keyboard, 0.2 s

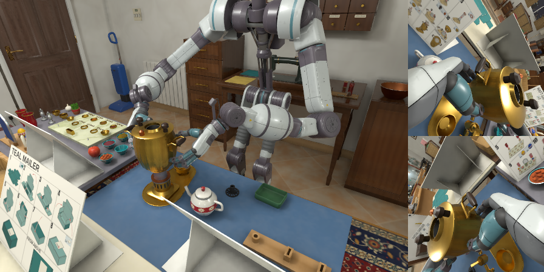R -248 490 881, 68 30 -67, -70 52 -49, 84, tips 20 13 153, 28 118 153, 4 116 154. L -129 492 805, -91 30 29, 10 -52 85, 83, tips 18 -11 153, 28 -116 153, 5 -113 154. Base. Camera 662, -2 49 87, 100 4 0

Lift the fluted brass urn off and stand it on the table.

R> a1 r4 x15 L> a1 r4 x15
